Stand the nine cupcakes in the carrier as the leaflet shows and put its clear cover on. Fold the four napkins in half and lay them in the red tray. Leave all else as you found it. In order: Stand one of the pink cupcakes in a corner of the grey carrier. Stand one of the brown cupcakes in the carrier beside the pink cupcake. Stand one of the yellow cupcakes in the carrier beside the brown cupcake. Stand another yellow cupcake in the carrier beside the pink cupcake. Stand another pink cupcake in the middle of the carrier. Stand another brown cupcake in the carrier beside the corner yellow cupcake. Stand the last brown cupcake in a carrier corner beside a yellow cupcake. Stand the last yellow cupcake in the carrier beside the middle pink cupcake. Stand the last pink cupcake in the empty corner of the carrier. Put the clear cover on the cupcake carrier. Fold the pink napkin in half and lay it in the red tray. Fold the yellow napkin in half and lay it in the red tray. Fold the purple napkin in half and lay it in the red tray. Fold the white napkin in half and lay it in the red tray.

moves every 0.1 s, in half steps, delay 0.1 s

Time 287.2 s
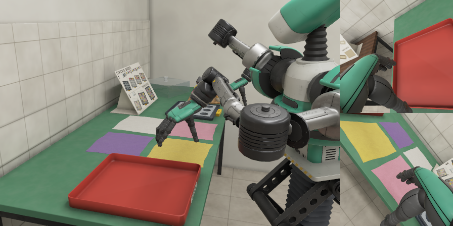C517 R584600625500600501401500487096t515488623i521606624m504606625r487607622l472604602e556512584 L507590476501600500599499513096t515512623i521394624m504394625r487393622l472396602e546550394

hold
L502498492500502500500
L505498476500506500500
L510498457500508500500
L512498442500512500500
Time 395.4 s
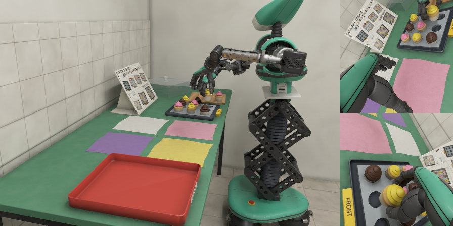C517 R562616716501600500414501449046t514515624i523577626m506575625r490541561l479540555e627584801 L544584630500600500553500415096t515512623i521394624m504394625r487393622l472396602e631540574

R502560499
R501548502
R500536500
R501530502t501503500
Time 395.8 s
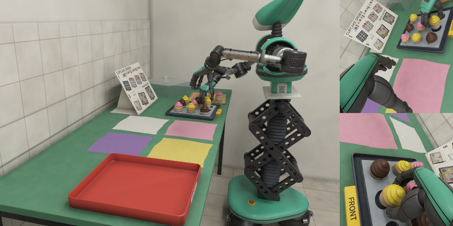C517 R562626716500600500414500449046t514515624i523577626m506575625r490541561l479540555e630587800 L544584630500600500553500415096t515512623i521394624m504394625r487393622l472396602e631540574

R500524500
R501522502
R500514500
hold
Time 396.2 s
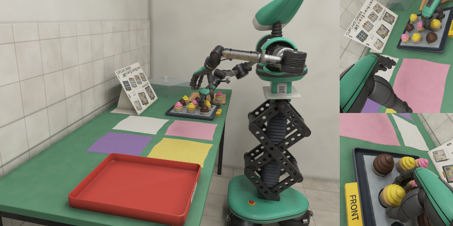C517 R562632716500600500414500449046t514515624i523577626m506575625r490541561l479540555e631589800 L544584630500600500553500415096t515512623i521394624m504394625r487393622l472396602e631540574

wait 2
Rt500502500i500499500m500499500
Rt500499500i500499500m500499500
Ri500501500m500501500
Rt500498500i500502500m500502500
Rt500498500i500503500m500503500
Rt500497500i500504500m500503500
Rt500492500i500509500m500510500r500500502l500500501
Rt501490500i500511500m500512500l500499502
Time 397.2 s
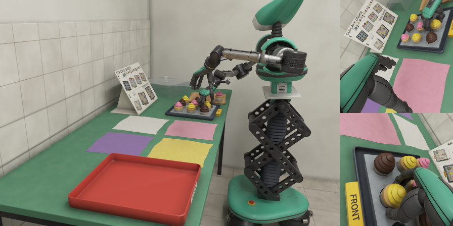C517 R562632716500600500414500449051t514512624i523579626m506578625r490541561l479540555e631589800 L544584630500600500553500415096t515512623i521394624m504394625r487393622l472396602e631540574

Rt501493500l500499503
Rr500500502
Rm500502500l500500502
Rr500500502
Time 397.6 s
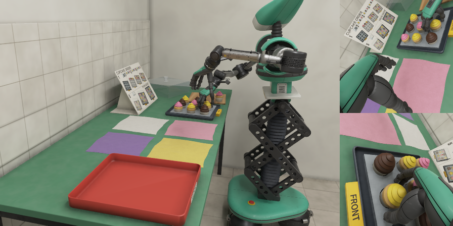C517 R562632716500600500414500449072t515503624i523590626m506590625r490541565l478539559e631589800 L544584630500600500553500415096t515512623i521394624m504394625r487393622l472396602e631540574

Rr500499501
Rr500499501
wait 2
R500486500
R500470500
R500448500
R501436502
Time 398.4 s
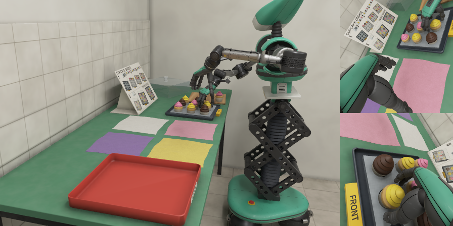C517 R562630716500600500414500449072t515503624i523590626m506590625r490540566l478539559e631588800 L544584630500600500553500415096t515512623i521394624m504394625r487393622l472396602e631540574

R504424511
R512426525e495466526
R526444552
R536470578
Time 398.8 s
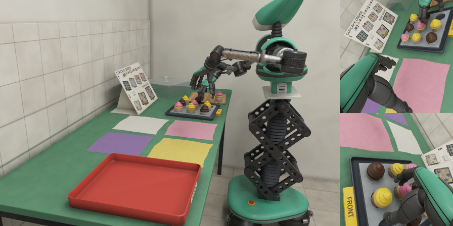C517 R563616718500600500414500449072t515503624i523590626m506590625r490540566l478539559e629584803 L544584630500600501553500415096t515512623i521394624m504394625r487393622l472396602e631540574

R546490594
R548496597
R548500597
R545500597502500499500
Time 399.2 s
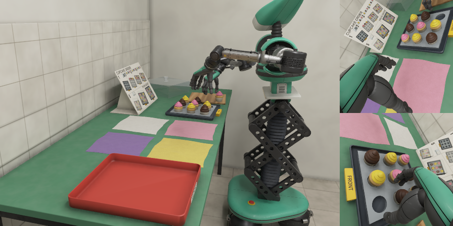C517 R571612735500600499414499449072t515503624i523590626m506590625r490540566l478539559e643576816 L544584630500600501553500415096t515512623i521394624m504394625r487393622l472396602e631540574

R545500597
R545500597
R547500596
R547500596
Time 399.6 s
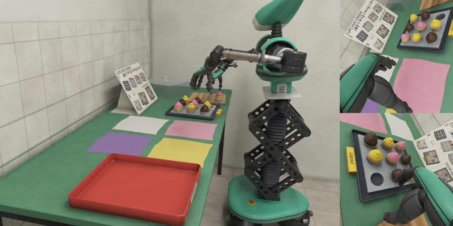C517 R582612757500600500414500449072t515503624i523590626m506590625r490540566l478539559e668555827 L544584630500600501553500415096t515512623i521394624m504394625r487393622l472396602e631540574

R544506595
R540514588
R528536564
R518556538
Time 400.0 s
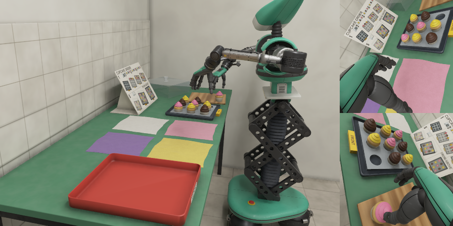C517 R590614775500600500414500449072t515503624i523590626m506590625r490540566l478539559e681537826 L544584630500600501553500415096t515512623i521394624m504394625r487393622l472396602e631540574

R506566515
R503564505
R500552500
R500538500
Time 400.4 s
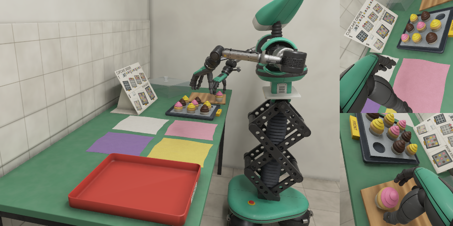C517 R592625778500600500414500449072t515503624i523590626m506590625r490540566l478539559e680541826 L544584630500600500553500415096t515512623i521394624m504394625r487393622l472396602e631540574

R500522500
hold
hold
hold
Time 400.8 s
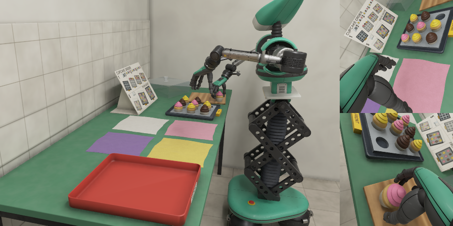C517 R592631778500600500414500449072t515503624i523590626m506590625r490540566l478539559e678544827 L544584630500600500553500415096t515512623i521394624m504394625r487393622l472396602e631540574

hold
hold
R500498500
hold
R500498500
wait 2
Rt500506500i500497499m500495500
hold
Ri500496500m500495500
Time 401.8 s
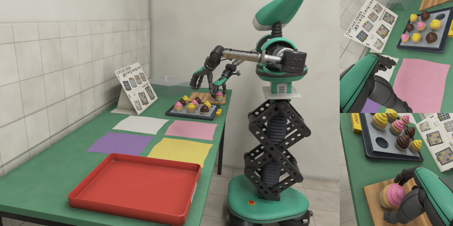C517 R591630778500600500414500449067t515506624i523588625m506588625r490540566l478539559e678544827 L544584630500600500553500415096t515512623i521394624m504394625r487393622l472396602e631540574

Rt500505500i500494500m500495500
Rt500505500m500495500
Rt500505500i500495500m500495500
Rt500504500i500495500m500495500
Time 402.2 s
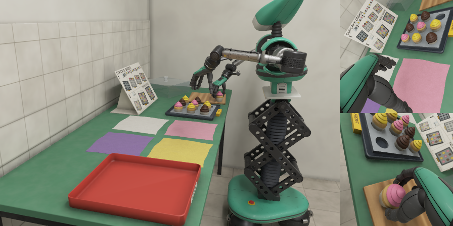C517 R591630778500600500414500449055t515512624i523582625m506582625r490540566l478539559e678544827 L544584630500600500553500415096t515512623i521394624m504394625r487393622l472396602e631540574

Rt500504500i500495500m500495500
Rt500499500i501500500m500495500
Rt500501500i500499500m500499500
Rt500504500i500499500r500500499l501500499
Rr500500498l501500498
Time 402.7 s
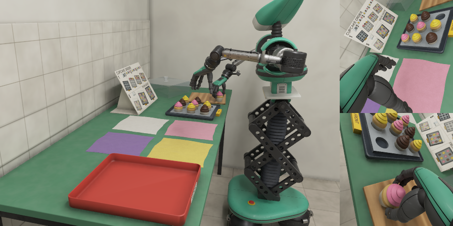C517 R591630778500600500414500449051t515512624i524580625m506577625r490540566l478539559e678544827 L544584630500600500553500415096t515512623i521394624m504394625r487393622l472396602e631540574

Rt500505500i500498500m500499500r500500497
Rl500500498
Ri500497500m500498500r500501498
hold
Rl500500499
R500496500
R500486500
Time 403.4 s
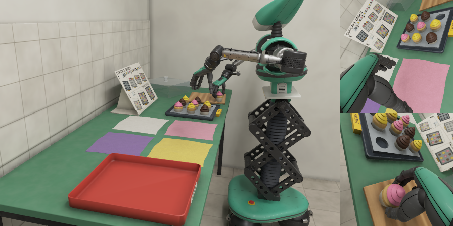C517 R592630778500600500414500449049t515514625i524579625m506578626r491541562l479540556e678544827 L544584630500600500553500415096t515512623i521394624m504394625r487393622l472396602e631540574

R500472500
R500452500
R500436500
R498424492t500504500m500498500
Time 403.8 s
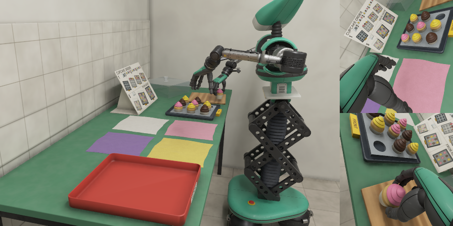C517 R591622778500600500414500449048t515514625i524579625m506577626r491541562l479540556e681539826 L544584630500600500553500415096t515512623i521394624m504394625r487393622l472396602e631540574

R493424483
R479436459
R465452437
R453474416
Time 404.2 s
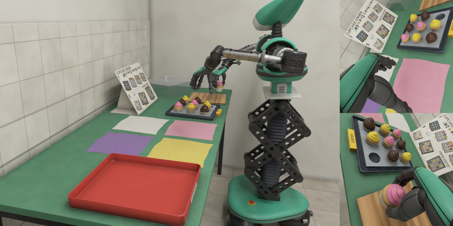C517 R588609771500600500414500449048t515515625i524578625m506577626r491541562l479540556e678541827 L544584630500600500553500415096t515512623i521394624m504394625r487393622l472396602e631540574

R448490407e408612501
R447498401
R448500403
R449504405
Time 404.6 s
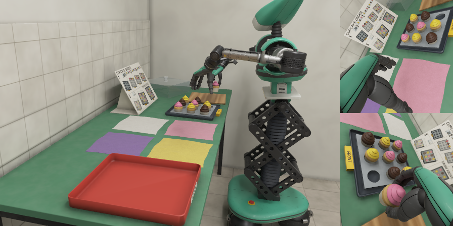C517 R579608755501600500414500449047t515515625i524578625m506577626r491541562l479540556e664558826 L544584630500600500553500415096t515512623i521394624m504394625r487393622l472396602e631540574

R451510408
R461530425t501504499i500497500m500497499
R474550448
R488566475
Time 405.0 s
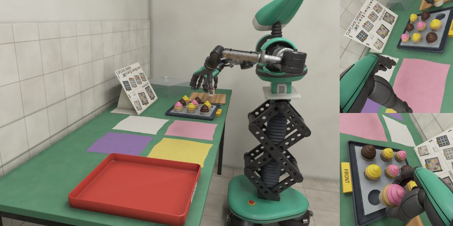C517 R570612738501600500414501449047t515516624i524578626m507577626r491541562l479540556e644574817 L544584630500600500553500415096t515512623i521394624m504394625r487393622l472396602e631540574

R498568492
R501560502
R501550502
R500538500
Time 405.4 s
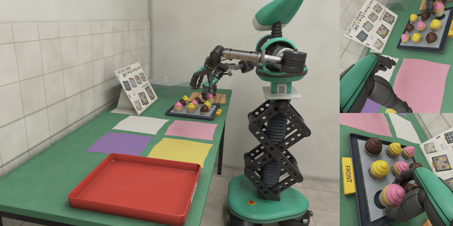C517 R569624736500600500414500449046t516516624i524578626m507576625r491541562l479540556e644580814 L544584630500600500553500415096t515512623i521394624m504394625r487393622l472396602e631540574

R500530500
R501526502
R501524502
R502514499
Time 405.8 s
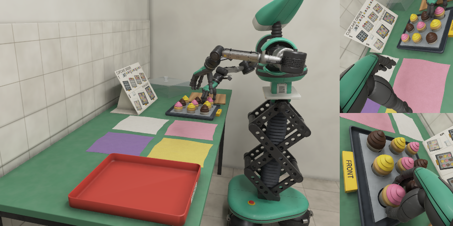C517 R569631736500600500414500449046t516516624i524577626m507576625r491541562l479540556e646582813 L544584630500600501553500415096t515512623i521394624m504394625r487393622l472396602e631540574

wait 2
Rt500502500i500499500m500499500
Rt501500500i500500501m500499500
Rt500499500i500501500m500501500
Rt500498500i500502500m500502500
Rt500497500i500503499m500503500
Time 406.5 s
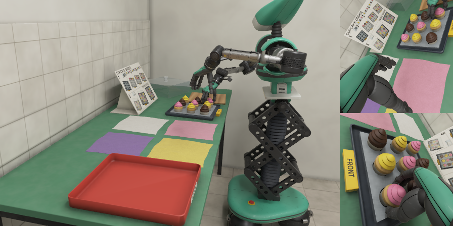C517 R569632736500600500414500449048t515515624i524578626m507577625r491541562l479540556e646583813 L544584630500600500553500415096t515512623i521394624m504394625r487393622l472396602e631540574

Rt500497500i500503500m500503500
Rt500492500i500508500m500510500r500500502l500500501
Rt500490500i500510500m500512500l500500502
Rt500492500
Rr499500502l500500502
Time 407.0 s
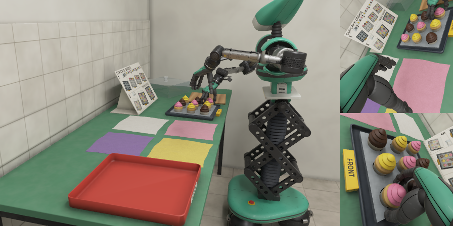C517 R569632736500600500414500449067t515506624i524588626m507588625r491541564l478539557e646583813 L544584630500600500553500415096t515512623i521394624m504394625r487393622l472396602e631540574

hold
hold
Rr500499501l501500501
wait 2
R500486500e496488505
R500468500
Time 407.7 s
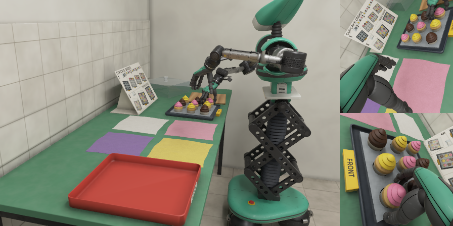C517 R569632736500600500414500449072t515503624i524590626m507590625r490540566l479539559e646583813 L544584630500600500553500415096t515512623i521394624m504394625r487393622l472396602e631540574

R498446501
R500432500
R499418503
R499414505
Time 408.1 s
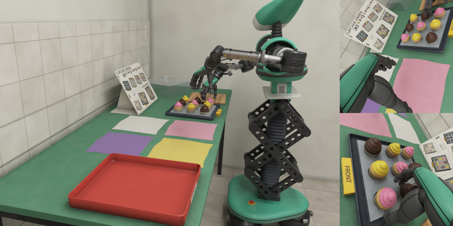C517 R569621736500600500414500449072t515503624i524590626m507590625r490540566l479539559e644579814 L544584630500600500553500415096t515512623i521394624m504394625r487393622l472396602e631540574

R489420520500504500500
R478432538500512500500
R467452563500522500500
R457470581500528500500
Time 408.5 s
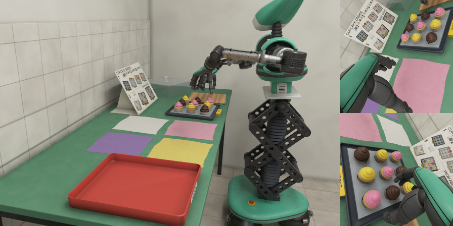C517 R565605743500600500410500456072t515503624i524590626m507590625r490540566l479539559e642573817 L544584630500600501553500415096t515512623i521394624m504394625r487393622l472396602e631540574

R451482594500532500500
R448484597500532500500
R448484597500532500500
R448486597500532500500
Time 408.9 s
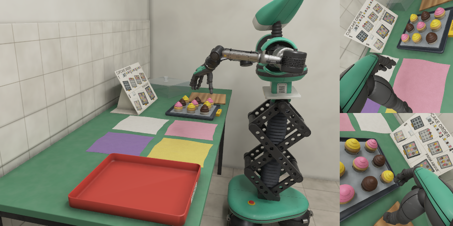C517 R556602760500600500404500474072t515503624i524590626m507590625r490540566l479539559e645570819 L544584630500600500553500415096t515512623i521394624m504394625r487393622l472396602e631540574

R448486597500532500500
R450486596500530500500
R454486587501528502500e489486502
R462490573501524502500
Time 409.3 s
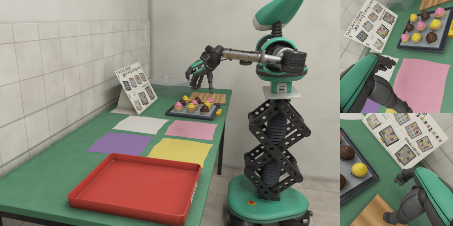C517 R544599781500600499400500497072t515503624i524590626m507590625r490540566l479539559e644567820 L544584630500600500553500415096t515512623i521394624m504394625r487393622l472396602e631540574

R471492557501518502500
R478494538500514500500
R489496520
hold
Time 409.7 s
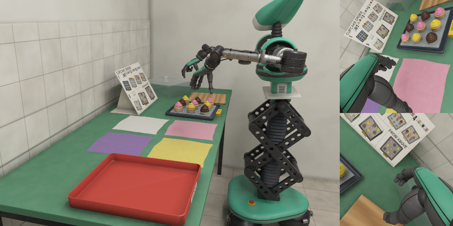C517 R540598790500600499400500507072t515503624i524590626m507590625r490540566l479539559e642566820 L544584630500600500553500415096t515512623i521394624m504394625r487393622l472396602e631540574

hold
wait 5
R502500499
hold
hold
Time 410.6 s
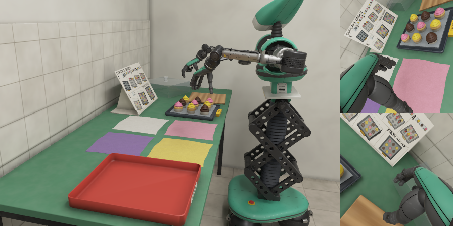C517 R540598790500600500400500508072t515503624i524590626m507590625r490540566l479539559e642566820 L544584630500600500553500415096t515512623i521394624m504394625r487393622l472396602e631540574

R500500500
B501499501
B505491510
B512478525
R499502505500500500500 B520465541
B525459548
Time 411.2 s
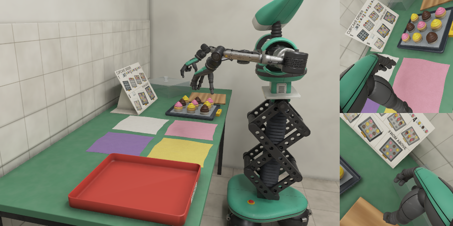C517 R535597789500600500400500503072t515503624i524590626m507590625r490540566l479539559e633566826 L546585629500600501556501417096t515512623i521394624m504394625r487393622l472396602e636540580

B524461545
B517472532
B508488515
hold
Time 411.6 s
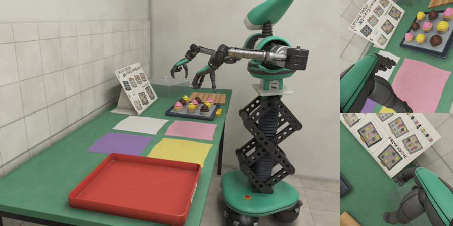C517 R520599793501600499400500493072t515503624i524590626m507590625r490540566l479539559e617566836 L547584636500600500565500424096t515512623i521394624m504394625r487393622l472396602e642540591

hold
hold
hold
hold
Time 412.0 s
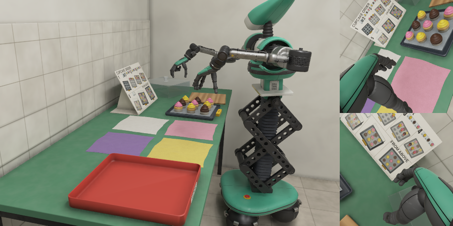C517 R520597789500600500400500492072t515503624i524590626m507590625r490540566l479539559e616566835 L549585632500600501565501424096t515512623i521394624m504394625r487393622l472396602e643540591

hold
hold
R501496495
hold
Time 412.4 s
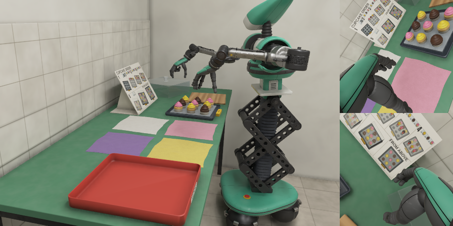C517 R519598791500600500400500492072t515503624i524590626m507590625r490540566l479539559e616566836 L548584634500600500565500424096t515512623i521394624m504394625r487393622l472396602e643540591

Rt500502500m500499500
R497502511500502500500t500506500i500496500m500495500
R492500521500504500500
R485500539500508500500i500496500m500495500
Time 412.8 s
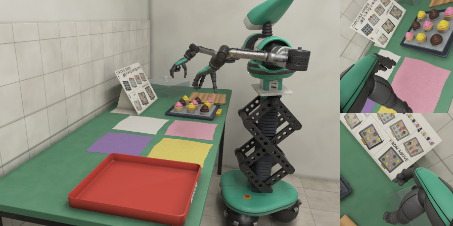C517 R519598791500600500400500493069t515505624i524590626m507589625r490540566l479539559e616566835 L548584633500600500565500424096t515512623i521394624m504394625r487393622l472396602e643540591

R480500553500510500500t500503500i500499500m500499500
R474502571500514500500t500505500i500499500m500498500r500500498l500500499
R466502585500516500500t499500500i500498500m500499500r500500501l500500501
R461504592500518500500r500500501
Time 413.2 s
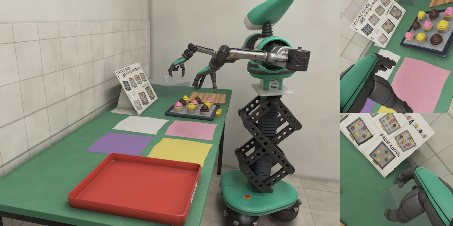C517 R516598801500600500400500499060t515510624i524586626m507585625r490540566l479539559e617566836 L548584633500600501565500424096t515512623i521394624m504394625r487393622l472396602e643540591

R460504595501518502500r500500501l500500501
R463502596501518502500t500499500
R462502598501520502500
R461504597500520500500
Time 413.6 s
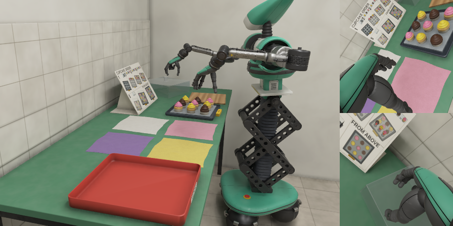C517 R507599822500600500401500513060t515509624i524584626m507584625r490540566l479539560e613565834 L548584633500600500565500424096t515512623i521394624m504394625r487393622l472396602e643540591

R461504597501520502500
R462504594501520502500
R464506593501520502500
R469518578501518502500
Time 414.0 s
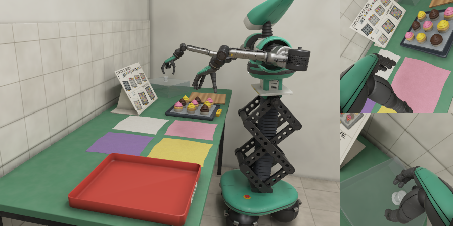C517 R500600839500600499403500525060t515509624i524584626m507584625r490540566l479539560e608564831 L548584633500600500565500424096t515512623i521394624m504394625r487393622l472396602e643540591

R476538558
R486550531503504501500
R494552513
R498546504
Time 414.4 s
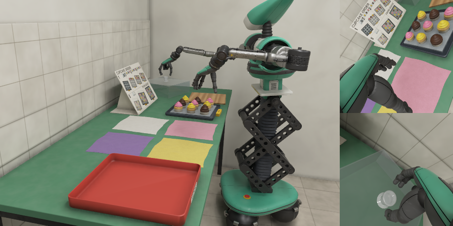C517 R495607851500600499406500533060t515509624i524584626m507584625r490540566l479539560e601562825 L548584633500600500565500424096t515512623i521394624m504394625r487393622l472396602e643540591

R500540500
R500526500
R500512500
R500502500
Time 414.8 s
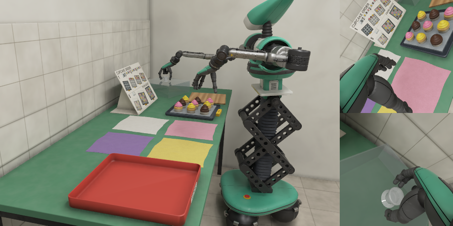C517 R495615852500600500406500533060t515509624i524584626m507584625r490540566l479539560e600565824 L548584633500600500565500424096t515512623i521394624m504394625r487393622l472396602e643540591

hold
hold
Rt500504500i500497500m500497500
Rt500505500i500495500m500495500
Rt500505500m500495500
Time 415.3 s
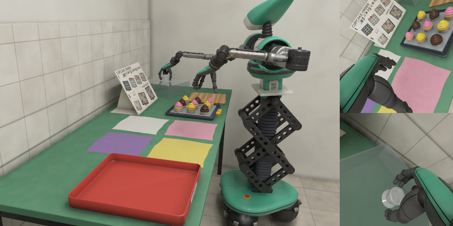C517 R495615852500600500406500533059t515510624i524584626m507584625r490540566l479539560e600565824 L548584633500600500565500424096t515512623i521394624m504394625r487393622l472396602e643540591

Rt500505500i500495500m500495500
Rt500504500i500495500m500495500
Rt500504500i500495500m500495500
Rt500504500i500495500m500495500
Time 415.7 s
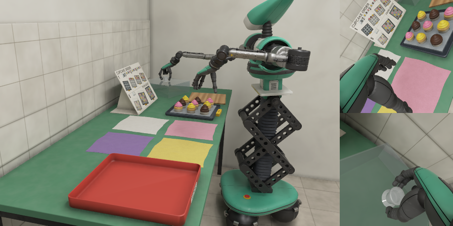C517 R495615852500600500406500533046t515516624i524578626m506577625r490540566l479539560e600565824 L548584633500600500565500424096t515512623i521394624m504394625r487393622l472396602e643540591

Ri500494500m500495500
Rt500504500i500494500m500495500
Rt500504500i500494500m500495500
Rt500504500i500494500m500495500
